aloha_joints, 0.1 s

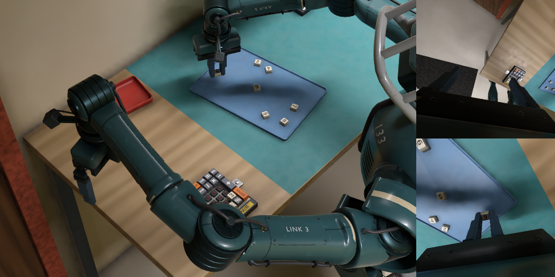R joints 90 25 -102 55 -83 80 -105, 606 -209 46, 0 0 -100, 70 71 0, 17. L joints 120 43 -103 64 -73 106 -159, 536 339 306, 0 0 -100, 0 -100 0, 110. Torso joints 387. Base. Camera 0 896 1340, 31 -54 -78, -88 -48 -2
[2.090, 0.746, -1.805, 1.121, -1.282, 1.846, -2.769, 1.00, 1.564, 0.429, -1.785, 0.968, -1.457, 1.388, -1.835, 0.16, 0.387, 0.000, 0.000, 0.000]

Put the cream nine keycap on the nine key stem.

[2.091, 0.745, -1.805, 1.120, -1.282, 1.847, -2.770, 1.00, 1.600, 0.422, -1.800, 1.070, -1.438, 1.394, -1.480, 0.11, 0.386, 0.000, 0.000, 0.000]
